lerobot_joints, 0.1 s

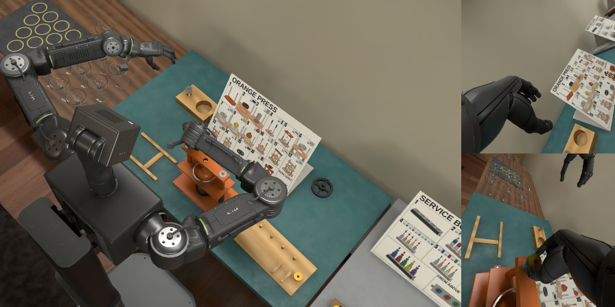R joints 84 21 -92 115 55 -61 49, 448 88 257, 1 1 -100, 61 80 1, 14, tips 13 20 104, 13 56 105, 6 37 53, -9 35 47, -18 35 42. L joints 119 83 -117 109 112 -28 -22, 560 313 376, 35 -25 -90, -74 52 -43, 48, tips 12 -9 105, 17 -70 106, 3 -70 106, -11 -70 102, -23 -72 92. Torso joints 800. Base. Camera -141 -567 1622, 41 32 -85, 68 -73 5
{"right_j1.pos": 84.1, "right_j2.pos": 21.0, "right_j3.pos": -92.0, "right_j4.pos": 115.1, "right_j5.pos": 54.5, "right_j6.pos": -61.5, "right_j7.pos": 49.0, "right_grip.pos": 17, "right_thumb_x.pos": 13.0, "right_thumb_y.pos": 19.9, "right_thumb_z.pos": 104.2, "right_index_x.pos": 13.1, "right_index_y.pos": 55.6, "right_index_z.pos": 105.0, "right_middle_x.pos": 5.6, "right_middle_y.pos": 37.3, "right_middle_z.pos": 53.1, "right_ring_x.pos": -8.7, "right_ring_y.pos": 35.4, "right_ring_z.pos": 46.8, "right_little_x.pos": -18.4, "right_little_y.pos": 35.2, "right_little_z.pos": 42.4, "left_j1.pos": 118.8, "left_j2.pos": 83.2, "left_j3.pos": -117.3, "left_j4.pos": 108.9, "left_j5.pos": 112.2, "left_j6.pos": -28.4, "left_j7.pos": -21.8, "left_grip.pos": 60, "left_thumb_x.pos": 12.4, "left_thumb_y.pos": -9.1, "left_thumb_z.pos": 104.5, "left_index_x.pos": 17.5, "left_index_y.pos": -69.9, "left_index_z.pos": 105.7, "left_middle_x.pos": 3.2, "left_middle_y.pos": -69.8, "left_middle_z.pos": 105.6, "left_ring_x.pos": -10.6, "left_ring_y.pos": -69.6, "left_ring_z.pos": 102.3, "left_little_x.pos": -23.1, "left_little_y.pos": -72.0, "left_little_z.pos": 91.9, "t1.pos": 800.2, "forward.pos": 0.0, "left.pos": 0.0, "turn_left.pos": 0.0}

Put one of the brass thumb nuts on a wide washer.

{"right_j1.pos": 83.6, "right_j2.pos": 20.9, "right_j3.pos": -92.3, "right_j4.pos": 114.8, "right_j5.pos": 53.9, "right_j6.pos": -61.2, "right_j7.pos": 49.0, "right_grip.pos": 0, "right_thumb_x.pos": 13.6, "right_thumb_y.pos": 32.4, "right_thumb_z.pos": 101.3, "right_index_x.pos": 14.5, "right_index_y.pos": 44.5, "right_index_z.pos": 101.8, "right_middle_x.pos": 5.6, "right_middle_y.pos": 37.4, "right_middle_z.pos": 53.1, "right_ring_x.pos": -8.9, "right_ring_y.pos": 35.5, "right_ring_z.pos": 46.7, "right_little_x.pos": -18.0, "right_little_y.pos": 35.2, "right_little_z.pos": 42.3, "left_j1.pos": 118.8, "left_j2.pos": 83.2, "left_j3.pos": -117.3, "left_j4.pos": 108.9, "left_j5.pos": 112.1, "left_j6.pos": -28.5, "left_j7.pos": -21.8, "left_grip.pos": 60, "left_thumb_x.pos": 12.5, "left_thumb_y.pos": -9.3, "left_thumb_z.pos": 104.6, "left_index_x.pos": 17.5, "left_index_y.pos": -70.4, "left_index_z.pos": 105.7, "left_middle_x.pos": 3.2, "left_middle_y.pos": -70.6, "left_middle_z.pos": 105.6, "left_ring_x.pos": -10.6, "left_ring_y.pos": -70.4, "left_ring_z.pos": 102.3, "left_little_x.pos": -23.1, "left_little_y.pos": -72.0, "left_little_z.pos": 91.6, "t1.pos": 800.2, "forward.pos": 0.0, "left.pos": 0.1, "turn_left.pos": 0.0}
